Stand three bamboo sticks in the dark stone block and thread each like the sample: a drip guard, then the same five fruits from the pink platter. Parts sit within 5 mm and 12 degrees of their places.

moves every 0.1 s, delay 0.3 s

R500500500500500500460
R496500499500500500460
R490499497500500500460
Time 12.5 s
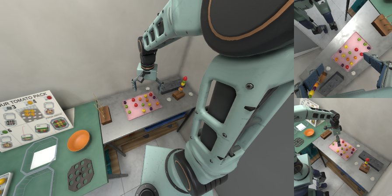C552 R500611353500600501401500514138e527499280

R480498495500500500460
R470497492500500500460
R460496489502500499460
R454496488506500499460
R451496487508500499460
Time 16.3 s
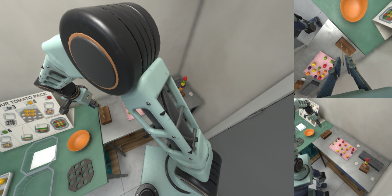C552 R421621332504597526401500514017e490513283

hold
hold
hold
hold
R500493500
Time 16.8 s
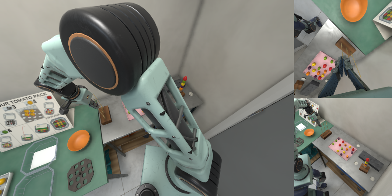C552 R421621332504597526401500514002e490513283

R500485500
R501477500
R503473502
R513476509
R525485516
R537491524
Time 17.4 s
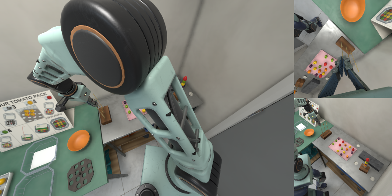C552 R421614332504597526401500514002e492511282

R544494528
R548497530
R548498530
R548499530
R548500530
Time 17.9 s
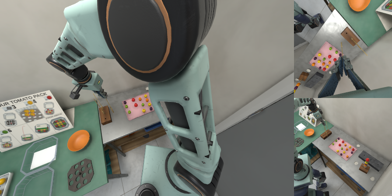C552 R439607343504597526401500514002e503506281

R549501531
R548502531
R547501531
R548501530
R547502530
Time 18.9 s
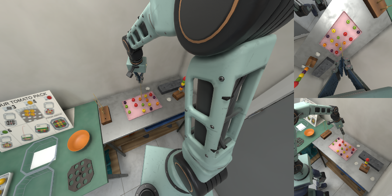C552 R491608376504597526401500514002e522502286

R548502530
R548501531
R548501531
R547502530
R548502530
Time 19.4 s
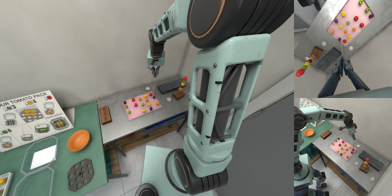C552 R517609392504597526401501514002e528505295

R548501531
R548501531
R546501530
R548501531
R548501531
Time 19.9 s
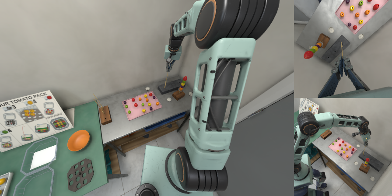C552 R543609409504597526401500514002e537512307

R547501530
R542501527501501500500
R532500521
R521500514
R510500506
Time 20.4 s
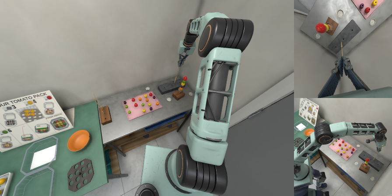C552 R568610425504597525401500514002e549525320

R503500502500500500500
hold
R499500500
hold
hold
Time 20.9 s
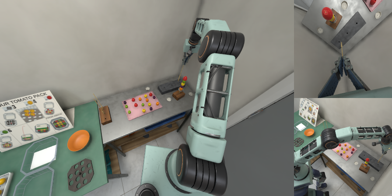C552 R576610430504597526401500515002e554533326

hold
R505502499
R509504498
R510507498
R507509498
R504509499
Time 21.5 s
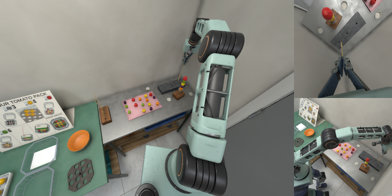C552 R577610430504597526401500515002e554533326

R501508499
R500504500
hold
hold
hold
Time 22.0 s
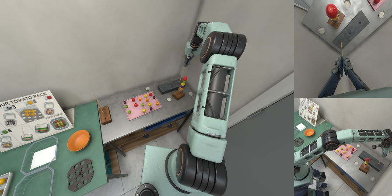C552 R580614429504597526401500515002e556534326

R500506500
R500512500
R500516500
R500514500500500500514
R500508500
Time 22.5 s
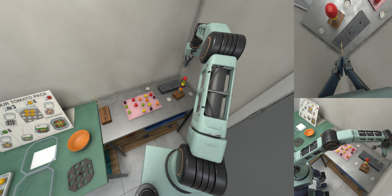C552 R580616429504597526401500515002e556534327

R500503500
hold
hold
hold
hold
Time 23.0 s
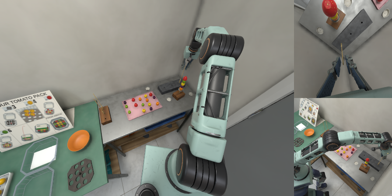C552 R580621429504597526401500515020e556536327

hold
hold
hold
hold
hold
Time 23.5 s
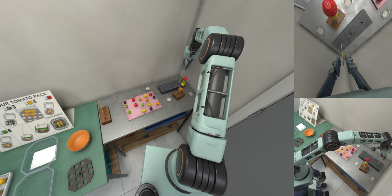C552 R580621429504597526401500515020e556536327

hold
hold
hold
hold
hold
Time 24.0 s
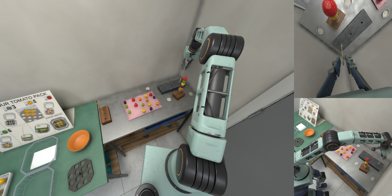C552 R580621429504597526401500515020e556536327

R500493500
R499484499
R496472492
R491465483500500500497
R485467469
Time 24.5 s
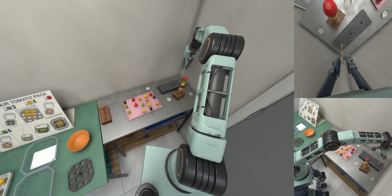C552 R580619429504597526401500515020e556535327

R478476459498500500500
R472485454
R467492457498500501500
R461496462
R456497466498500501500
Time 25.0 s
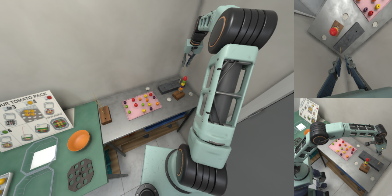C552 R572604414504597525401500515017e552520315

R452498469497499500500
R451499472
R449500474497500501500
R449501476497500501500
R449501478497500501500
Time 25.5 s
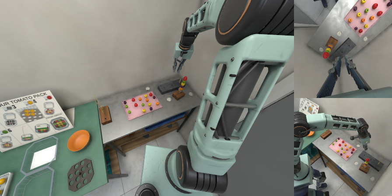C552 R549602395504597523401500514017e542506297

R448501478497500500500
R448501478497500500500
R447502479
R447502480498500501500
R448501480498500501500
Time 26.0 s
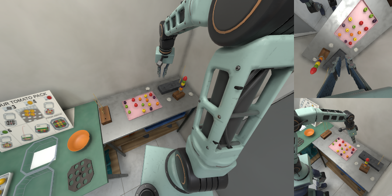C552 R521602382503598519401500515017e533502289

R448501480
R447501480498500501500
R448501480
R447502480498499501500
R448502480
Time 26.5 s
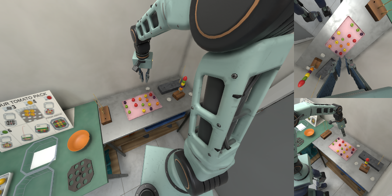C552 R493603371503599517401500515017e526501286

R448501481499500500500
R448502480498500500500
R449502480498500501500
R449502480
R448501479499500501500
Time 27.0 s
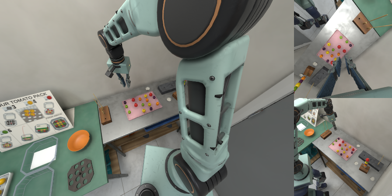C552 R464604360502599514401500515017e517503288

R447501480498500501500
R448502480
R451502481
R456501482499499501500
R467501488
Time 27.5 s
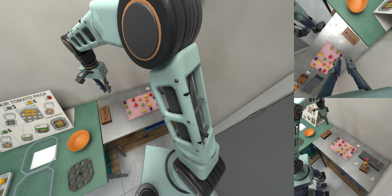C552 R436605350502599510401500515017e504509292

R479501493499500501500
R491500497
R498500499
hold
hold
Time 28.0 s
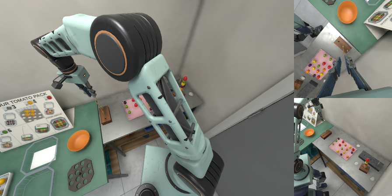C552 R417605342501600509401500514017e492517293

hold
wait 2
R499507500
R498515500
R498525500
R499531499
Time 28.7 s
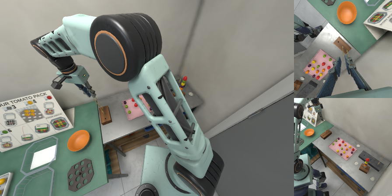C552 R417605342500600509401499514017e492517294

R500529499
R500522500
R500512500
hold
R500500499
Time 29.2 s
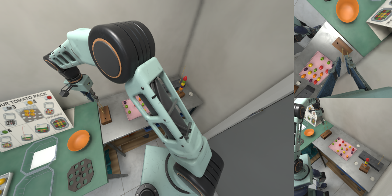C552 R417619342501600509401500514017e489520295

R500500499500500500483
hold
hold
hold
hold
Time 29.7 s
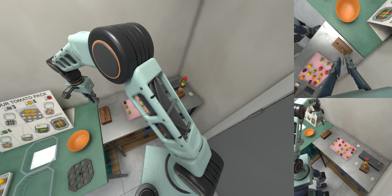C552 R417621342501600509401499514015e488521296

hold
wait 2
R500493500
R500486500
R500477500
R502474502
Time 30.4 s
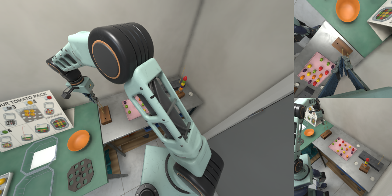C552 R417621342501600509401499514002e488521296

R511477507
R522484513
R535490520
R543494524
R547496526
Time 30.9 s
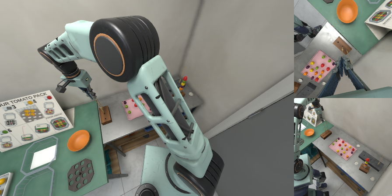C552 R419610343500600509401499514002e492518294

R547498527
R547499527
R548500527
R547501526
R547502526
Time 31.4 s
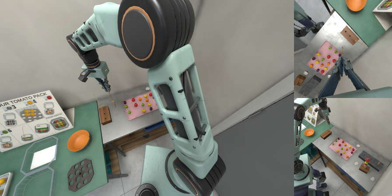C552 R441607356500600509401499514002e504511295

R547502527
R548501527
R547501526
R548502527
R546502527
